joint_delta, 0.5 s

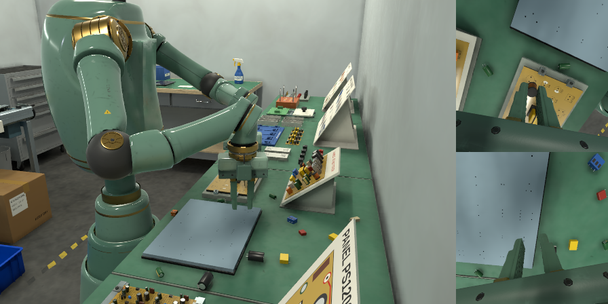R joints 17 53 -21 115 98 -124 -13, 370 -348 906, 0 0 -100, 100 0 0, 25. L joints 62 -4 -82 77 90 -107 13, 393 -102 887, 0 -7 -100, -99 16 -1, 15. Torso joints 388. Base. Camera 297 -1138 1306, 5 95 -32, 100 -5 0

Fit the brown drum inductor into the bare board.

L497465479434488493388494
